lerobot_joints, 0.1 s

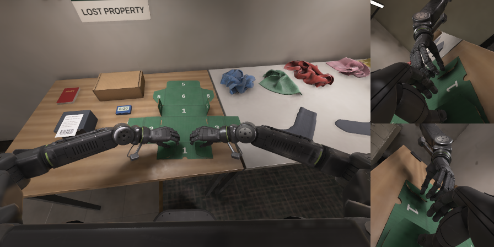R joints 43 55 -72 115 97 -28 -46, 406 -56 32, 8 40 -91, 19 89 41, 29, tips 12 19 105, 18 60 105, 3 60 105, -10 61 102, -23 62 92. L joints 47 54 -76 115 96 -25 -44, 406 49 33, 8 -40 -91, -19 89 -41, 28, tips 12 -19 105, 17 -60 105, 3 -60 105, -10 -61 102, -23 -63 92. Torso joints 693. Base. Head -1 53. Camera 127 -1 554, 60 -1 -80, -2 -100 0
{"right_j1.pos": 42.6, "right_j2.pos": 54.9, "right_j3.pos": -71.7, "right_j4.pos": 115.1, "right_j5.pos": 96.7, "right_j6.pos": -27.8, "right_j7.pos": -46.1, "right_grip.pos": 36, "right_thumb_x.pos": 12.3, "right_thumb_y.pos": 18.6, "right_thumb_z.pos": 104.7, "right_index_x.pos": 17.7, "right_index_y.pos": 60.2, "right_index_z.pos": 105.1, "right_middle_x.pos": 3.3, "right_middle_y.pos": 60.4, "right_middle_z.pos": 105.1, "right_ring_x.pos": -10.5, "right_ring_y.pos": 61.2, "right_ring_z.pos": 102.4, "right_little_x.pos": -23.4, "right_little_y.pos": 62.4, "right_little_z.pos": 92.1, "left_j1.pos": 46.6, "left_j2.pos": 54.4, "left_j3.pos": -76.4, "left_j4.pos": 115.2, "left_j5.pos": 95.9, "left_j6.pos": -25.3, "left_j7.pos": -43.8, "left_grip.pos": 35, "left_thumb_x.pos": 12.4, "left_thumb_y.pos": -19.3, "left_thumb_z.pos": 104.5, "left_index_x.pos": 17.2, "left_index_y.pos": -59.7, "left_index_z.pos": 105.3, "left_middle_x.pos": 3.4, "left_middle_y.pos": -60.0, "left_middle_z.pos": 105.3, "left_ring_x.pos": -10.4, "left_ring_y.pos": -61.3, "left_ring_z.pos": 102.3, "left_little_x.pos": -23.4, "left_little_y.pos": -63.0, "left_little_z.pos": 91.8, "t1.pos": 693.1, "forward.pos": 0.0, "left.pos": 0.0, "turn_left.pos": 0.0, "pan.pos": -0.9, "tilt.pos": 53.3}

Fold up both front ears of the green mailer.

{"right_j1.pos": 44.8, "right_j2.pos": 56.5, "right_j3.pos": -70.8, "right_j4.pos": 118.1, "right_j5.pos": 95.7, "right_j6.pos": -29.0, "right_j7.pos": -42.1, "right_grip.pos": 46, "right_thumb_x.pos": 12.5, "right_thumb_y.pos": 10.8, "right_thumb_z.pos": 104.9, "right_index_x.pos": 17.9, "right_index_y.pos": 60.8, "right_index_z.pos": 105.2, "right_middle_x.pos": 3.3, "right_middle_y.pos": 60.9, "right_middle_z.pos": 105.1, "right_ring_x.pos": -10.4, "right_ring_y.pos": 61.4, "right_ring_z.pos": 102.3, "right_little_x.pos": -23.4, "right_little_y.pos": 62.2, "right_little_z.pos": 92.1, "left_j1.pos": 48.8, "left_j2.pos": 56.0, "left_j3.pos": -75.7, "left_j4.pos": 118.1, "left_j5.pos": 94.7, "left_j6.pos": -26.5, "left_j7.pos": -39.7, "left_grip.pos": 45, "left_thumb_x.pos": 12.2, "left_thumb_y.pos": -12.4, "left_thumb_z.pos": 105.1, "left_index_x.pos": 17.3, "left_index_y.pos": -60.3, "left_index_z.pos": 105.4, "left_middle_x.pos": 3.4, "left_middle_y.pos": -60.3, "left_middle_z.pos": 105.4, "left_ring_x.pos": -10.4, "left_ring_y.pos": -61.5, "left_ring_z.pos": 102.3, "left_little_x.pos": -23.3, "left_little_y.pos": -63.2, "left_little_z.pos": 91.8, "t1.pos": 693.2, "forward.pos": 0.0, "left.pos": 0.2, "turn_left.pos": 0.0, "pan.pos": -0.9, "tilt.pos": 53.3}
